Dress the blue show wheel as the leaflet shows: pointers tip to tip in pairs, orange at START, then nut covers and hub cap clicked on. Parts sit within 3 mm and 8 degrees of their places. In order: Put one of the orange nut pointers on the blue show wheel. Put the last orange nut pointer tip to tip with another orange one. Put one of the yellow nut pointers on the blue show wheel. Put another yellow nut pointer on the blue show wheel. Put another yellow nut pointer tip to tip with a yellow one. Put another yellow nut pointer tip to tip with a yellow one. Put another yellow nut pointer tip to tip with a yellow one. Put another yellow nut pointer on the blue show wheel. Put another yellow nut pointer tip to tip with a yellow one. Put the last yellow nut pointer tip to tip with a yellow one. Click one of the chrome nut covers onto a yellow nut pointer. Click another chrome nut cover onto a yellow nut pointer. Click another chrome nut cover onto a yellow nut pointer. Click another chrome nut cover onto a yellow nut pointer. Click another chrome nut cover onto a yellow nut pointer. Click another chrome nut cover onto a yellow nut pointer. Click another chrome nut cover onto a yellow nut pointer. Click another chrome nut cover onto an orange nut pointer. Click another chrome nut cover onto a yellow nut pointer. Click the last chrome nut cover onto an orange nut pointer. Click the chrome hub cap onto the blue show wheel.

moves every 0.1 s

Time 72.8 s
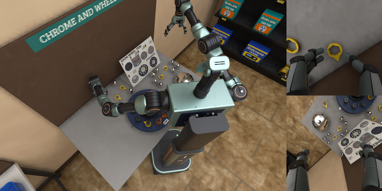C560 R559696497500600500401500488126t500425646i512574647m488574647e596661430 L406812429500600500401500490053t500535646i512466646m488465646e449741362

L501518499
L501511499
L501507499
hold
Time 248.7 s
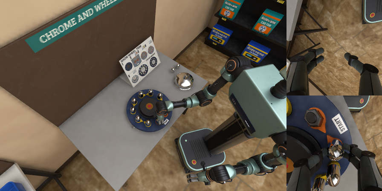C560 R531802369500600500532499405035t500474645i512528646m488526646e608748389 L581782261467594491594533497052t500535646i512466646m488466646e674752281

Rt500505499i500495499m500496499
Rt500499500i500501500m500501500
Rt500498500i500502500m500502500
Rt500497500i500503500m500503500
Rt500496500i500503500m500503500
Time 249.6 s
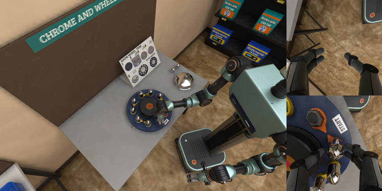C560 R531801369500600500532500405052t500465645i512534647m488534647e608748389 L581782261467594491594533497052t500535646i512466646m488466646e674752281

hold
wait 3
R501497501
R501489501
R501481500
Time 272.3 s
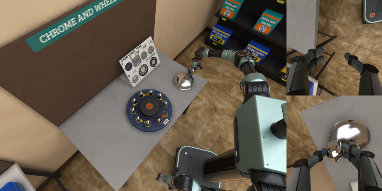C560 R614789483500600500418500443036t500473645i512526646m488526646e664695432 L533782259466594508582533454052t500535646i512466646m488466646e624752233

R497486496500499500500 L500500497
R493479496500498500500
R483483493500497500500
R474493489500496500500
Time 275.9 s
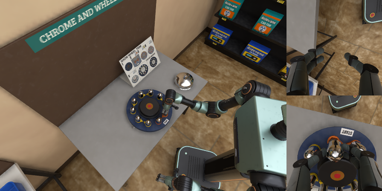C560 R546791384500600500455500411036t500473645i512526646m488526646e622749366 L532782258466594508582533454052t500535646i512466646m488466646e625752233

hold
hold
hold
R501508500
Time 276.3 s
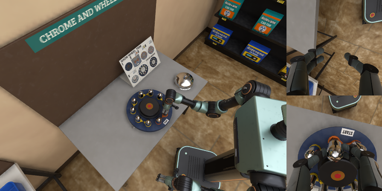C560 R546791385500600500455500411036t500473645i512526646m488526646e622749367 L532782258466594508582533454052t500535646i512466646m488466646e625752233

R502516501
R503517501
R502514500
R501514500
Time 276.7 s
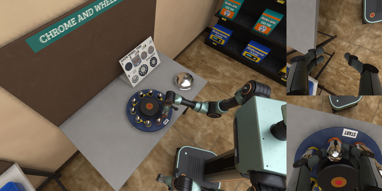C560 R547798385500600500455500411036t500473645i512526646m488526646e623750367 L532782258466594508582533454052t500535646i512466646m488466646e625752233

R501514500
R501514500
R501512499
R502510499
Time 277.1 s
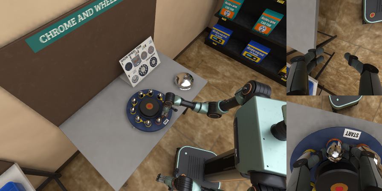C560 R547803385500600500455500411035t500473645i512526646m488526646e624750366 L533782258466594508582533454052t500535646i512466646m488466646e624752233

hold
R502501500t500523492i500482495m500482495
R502494500t500524492
R502493500m500481495
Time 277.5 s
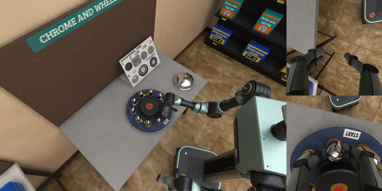C560 R547802385500600500455500411036t500473645i512526646m488526646e624750366 L532782258467594508582533454052t500535646i512466646m488466646e624752233

Rm500481494
Rt500522492
Rt500521492i500482494m500482494
Rt500515495i500487496m500486496
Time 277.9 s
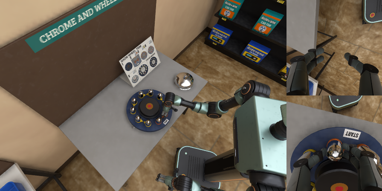C560 R547802385500600500455500411036t500474645i512526647m488527647e624750366 L532782258466594508582533454052t500535646i512466646m488466646e625752233

Rt500505499i500495499m500495499
Rt500499500i500501500m500501500
Rt500498500i500502500m500502500
R501495500t500497500i500503500m500503500
Rt500497500i500504500m500503500
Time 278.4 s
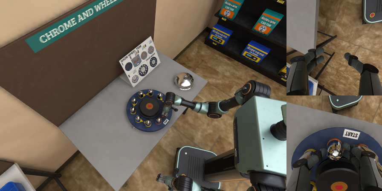C560 R547801385500600500455500411041t500471645i512529647m488530647e624750366 L533782258466594508582533454052t500535646i512466646m488466646e625752233

Rt500494500i500506500m500506500
Rm500504500
hold
Rt500498500
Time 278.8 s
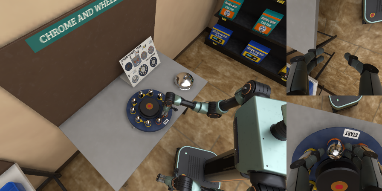C560 R547801385500600500455500411052t500465645i512534647m488534647e624750367 L532782258466594508582533454052t500535646i512466646m488466646e624752233

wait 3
R501499499
R501496499
R501486500
R502473502
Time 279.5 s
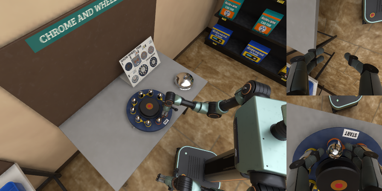C560 R547799385500600500455500411053t500465645i512534647m488534647e624750367 L532782258466594508582533454052t500535646i512466646m488466646e625752233

R507459509501503503500
R513453520502507505500
R523462536503510506500
R530475549503511506500
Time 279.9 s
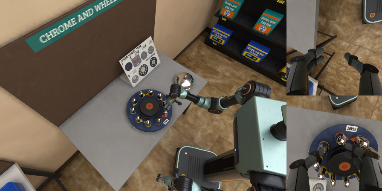C560 R552781394493600503448499415053t500465645i512534647m488534647e629749378 L532782258466594508582533454052t500535646i512466646m488466646e625752233

R533487555503511505500
R533493555503511504500
R533496555503511503500
R534498556502511501500
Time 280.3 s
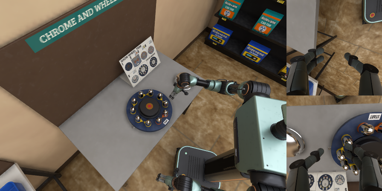C560 R565778418488599509434499425053t500464645i512535647m488534647e650735407 L533782258466594508582533454052t500535646i512466646m488466646e624752233

R534499557501511500500
R534499557500511499500
R534498557499512498500
R534498558497512497500
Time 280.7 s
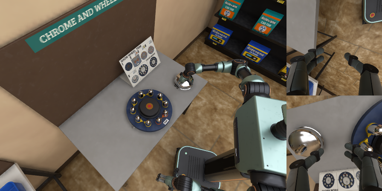C560 R580778442492599511423501437053t500464645i512535647m488534647e662705428 L533782258466594508582533454052t500535646i512466646m488466646e624752233

R533499558495511497500
R531500556495511497500
R529502553495510497500
R526506544495509497500
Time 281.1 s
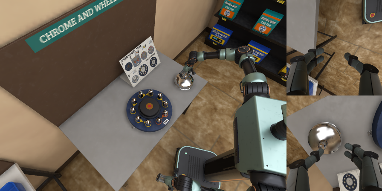C560 R593779467498600505413500450053t500464645i512535647m488534647e661689434 L532782258466594508582533454052t500535646i512466646m488466646e624752233

R518512528496506498500
R510515512498503498500
R504510502499501499500
hold
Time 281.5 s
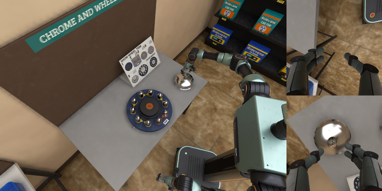C560 R598784475500600499410500456053t500464645i512535647m488534647e660702430 L533782258466594508582533454052t500535646i512466646m488466646e624752232

R500499498
hold
hold
hold
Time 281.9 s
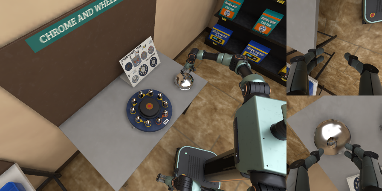C560 R598784475500600500410500456053t500464645i512535647m488534647e660702430 L532782258466594508582533454052t500535646i512466646m488466646e624752233

hold
hold
R501498498
R501498497
hold
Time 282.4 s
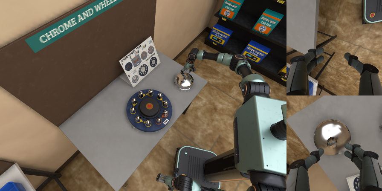C560 R598784474500600500410500455053t500464645i512535647m488534647e660702430 L532782258466594508582533454052t500535646i512466646m488466646e624752233

hold
hold
R502507500
R504516501
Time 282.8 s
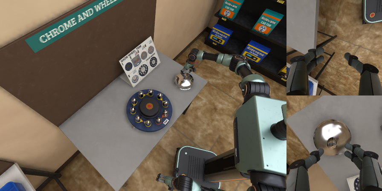C560 R599787475500600500410500456053t500464645i512535647m488534647e660703430 L532782258466594508582533454052t500535646i512466646m488466646e624752233

R504522501
R503523501
R502521500
R501516499
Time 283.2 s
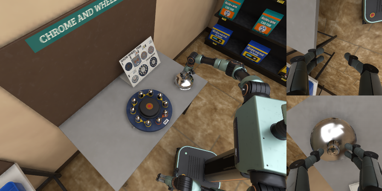C560 R599796475500600499410500456053t500464645i512535647m488534647e657712426 L532782258466594508582533454052t500535646i512466646m488466646e624752233

R501510498
R501505499t500504500i500496500m500495500
R501502499t500512500i500488500m500487500
Rt500512500i500488500
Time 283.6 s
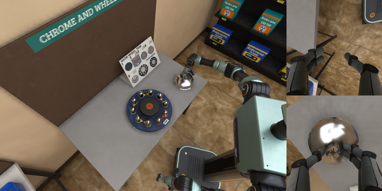C560 R599799475500600500410500456039t500471646i512528647m488527647e655715424 L532782258466594508582533454052t500535646i512466646m488466646e624752233

Rt500512500i500487500m500487500
Rt500502499i500499499m500498499
Rt500508496i500496497m500495497
Rt500517492i500489495m500488494
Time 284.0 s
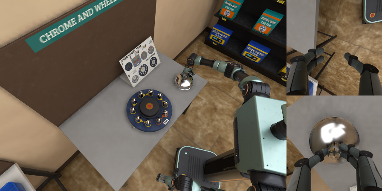C560 R599799475500600500410500456027t500477644i512521645m488521646e655715424 L532782258466594508582533454052t500535646i512466646m488466646e624752233

Rt500523490i500484494m500483493
R501496499t500521491
R501485498t500520492m500482494
R499470498501499500500t500515495i500489497m500486496
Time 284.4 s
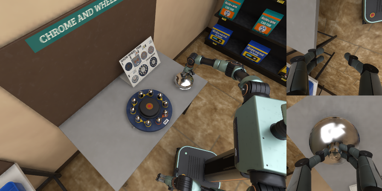C560 R599796475500600500410500455024t500479644i512520645m488521646e656713425 L532782258466594508582533454052t500535646i512466646m488466646e624752233

R494454494501497500500
R487444486500495500500t500517494i500487496m500484495
R476446474499494500500t500520492i500485495m500482494
R465455465499494500500t500523490i500483494m500480493
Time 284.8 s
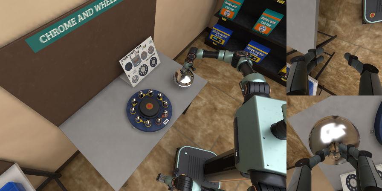C560 R591775468500600500414500449024t500478644i512519645m488520646e660696432 L533782258466594508582533454052t500535646i512466646m488466646e624752232

R457470459499494500500i500484494
R452481457500494500500t500524490i500483494
R450490455500494500500
R450495454500495500500
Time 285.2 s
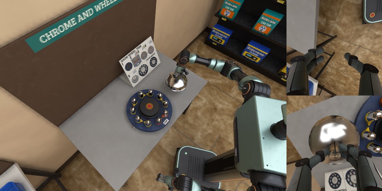C560 R571768450500600500419500442024t500479644i512520645m488521646e649713426 L532782259466594508582533454052t500535646i512466646m488466646e624752233

R449498453500495500500
R450498454500494500500
R450498453500494500500
R452498454501494500500t500523490m500479492
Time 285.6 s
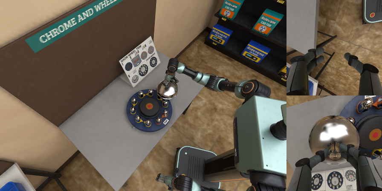C560 R549768431500600500424500435024t500479644i512520645m488521646e624731409 L532782258466594508582533454052t500535646i512466646m488466646e625752233

R452498454501494501500
R451498454500495501500
R451499455500495500500
R453501456500494500500
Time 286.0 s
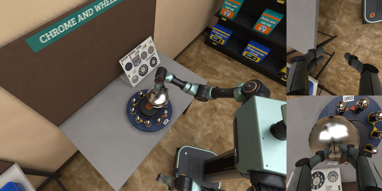C560 R527769411501600500430500429024t500479644i512520645m488521646e602733390 L532782258466594508582533454052t500535646i512466646m488466646e625752233

R457504459500494501500
R465507467501496501500
R478511479501498501500
R491513490500498501500
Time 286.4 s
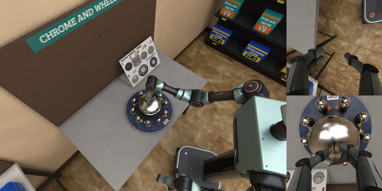C560 R514773399501600501434501425024t500479644i512520645m488521646e590728377 L532782258466594508582533454052t500535646i512466646m488466646e625752233

R499508498
R501502500
hold
hold
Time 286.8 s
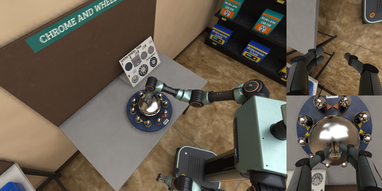C560 R514775399500600500434500425024t500479644i512520645m488521646e589728377 L532782258466594508582533454052t500535646i512466646m488466646e625752233

hold
hold
hold
R502498501
R502498502t500522491i500482493
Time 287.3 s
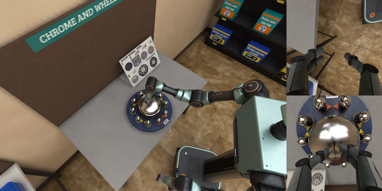C560 R514775399500600500434500425024t500479644i512520645m488521646e590728377 L532782258466594508582533454052t500535646i512466646m488466646e625752233

hold
hold
hold
R502502498
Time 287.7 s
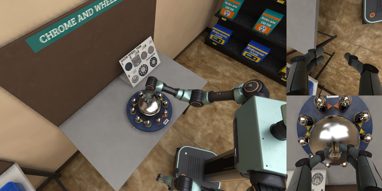C560 R514775400500600500434500425024t500479644i512519645m488521646e590728377 L532782258466594508582533454052t500535646i512466646m488466646e625752233

R502507498
R502510499
R501510500
R502512499
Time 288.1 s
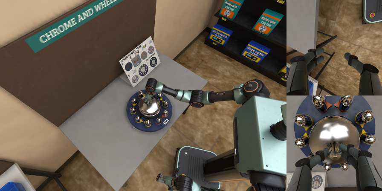C560 R514780399500600500434500425024t500479644i512519645m488521646e590729377 L532782258466594508582533454052t500535646i512466646m488466646e625752233

R502514499
R502514499
R501510500
R501506500
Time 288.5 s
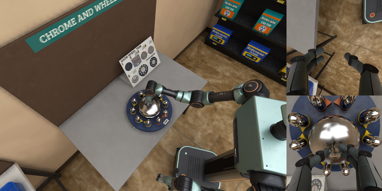C560 R514786399500600500434500425024t500479644i512519645m488521646e591729376 L532782258466594508582533454052t500535646i512466646m488466646e625752233

hold
hold
hold
R502506500
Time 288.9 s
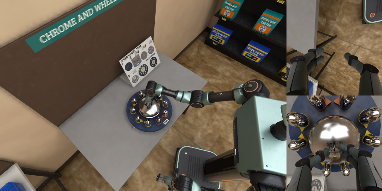C560 R514787399500600500434500425024t500479644i512519645m488520646e591729376 L532782258466594508582533454052t500535646i512466646m488466646e625752233

R502514500
R502515500
R502514500t500524490i500484495m500481493
R501504501
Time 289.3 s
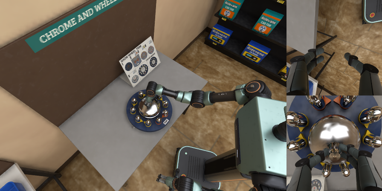C560 R514788399499600501434500425024t500479644i512519645m488520646e590728376 L533782258466594508582534454052t500535646i512466646m488466646e624752233

R501495500
R501494500
hold
hold
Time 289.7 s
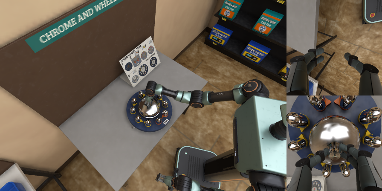C560 R514787399500600500434500425024t500479645i512520646m488521646e591730376 L532782258466594508582533454052t500535646i512466646m488466646e624752233

Rt500524489i500482493m500480492
R501494500
R501490500
R501484500
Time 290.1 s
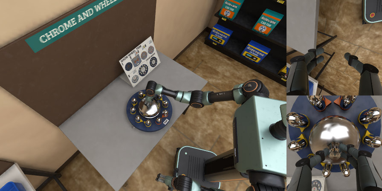C560 R514787399500600500434500425024t500479645i512520646m488521646e591730376 L532782258467594508583533454052t500535646i512466646m488466646e625752233

R501474500
R501467499
R503477498
R501484499
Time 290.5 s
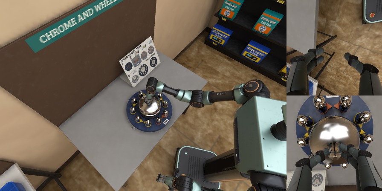C560 R514776399500600500434500425024t500479644i512520646m488521646e590729377 L533782258466594508582533454052t500535646i512466646m488466646e625752233

R500491500
hold
hold
hold
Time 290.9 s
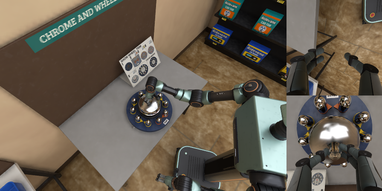C560 R514775399500600500434500425024t500479644i512520646m488521646e590728377 L532782258466594508582533454052t500535646i512466646m488466646e625752233

hold
hold
hold
hold
hold
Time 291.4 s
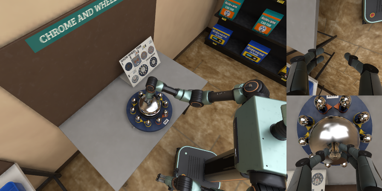C560 R514775399500600500434500425024t500479644i512520646m488521646e590728377 L532782258466594508582533454052t500535646i512466646m488466646e625752233

R501503500
R501509500
R502511500
R502510499
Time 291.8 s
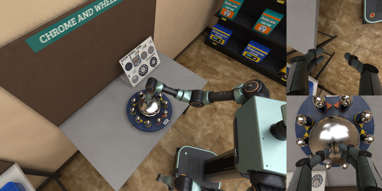C560 R514779399500600500434500425024t500479644i512520646m488521646e590729377 L532782258466594508582533454052t500535646i512466646m488466646e625752233

R501511499
R501513499
R501514500
R501512500
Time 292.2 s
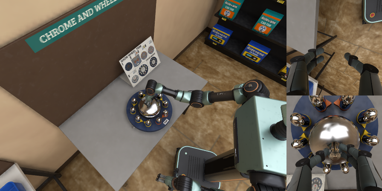C560 R514785399500600500434500425024t500479644i512520646m488521646e590729377 L532782258466594508582533454052t500535646i512466646m488466646e625752233

R502506500
hold
hold
R501507500
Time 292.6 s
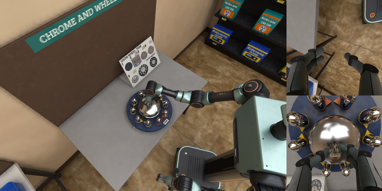C560 R514787399500600500434500425024t500479644i512519645m488521646e591729376 L532782258466594508582533454052t500535646i512466646m488466646e625752233

R501516500
R501517500i500483494m500480493
hold
R501506501
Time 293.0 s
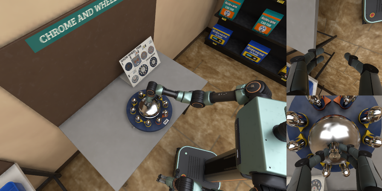C560 R514788399499600501434500425023t500479644i512519645m488520646e590728377 L533782257466594508582534454052t500535646i512466646m488466646e624752233

R501496501
R501494501
hold
hold
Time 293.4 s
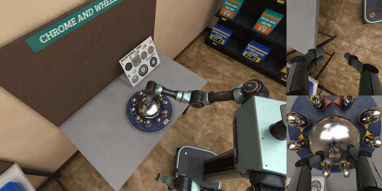C560 R514788399500600500434500425024t500479644i512519645m488520646e591729376 L532782258467594508582533454052t500535646i512466646m488466646e624752233

hold
R500490500
R500484500
R500474500
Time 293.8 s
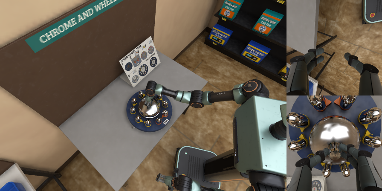C560 R514787399500600500434500425024t500479644i512520646m488521647e591730376 L532782258467594508583533454052t500535646i512466646m488466646e625752233

R501466500
R504476498
R502484499
R500491500
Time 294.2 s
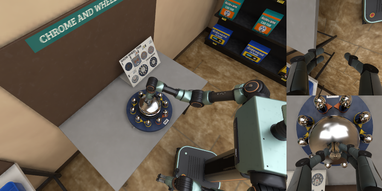C560 R514776399500600500434500425024t500479644i512520646m488521647e590728377 L533782258466594508582533454052t500535646i512466646m488466646e625752233

hold
hold
hold
hold
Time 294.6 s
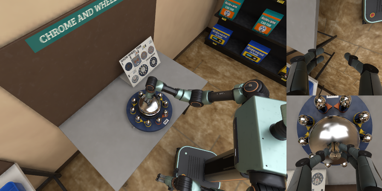C560 R514775399500600500434500425024t500479644i512520646m488521647e590728377 L532782258466594508582533454052t500535646i512466646m488466646e625752233

hold
R501503499
R501508498
R502510498
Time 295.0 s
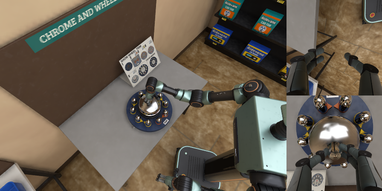C560 R514777399500600500434500425024t500479644i512520646m488521647e590728377 L532782258466594508582533454052t500535646i512466646m488466646e625752233

R502510499
R502512500
R501513500
R501513500
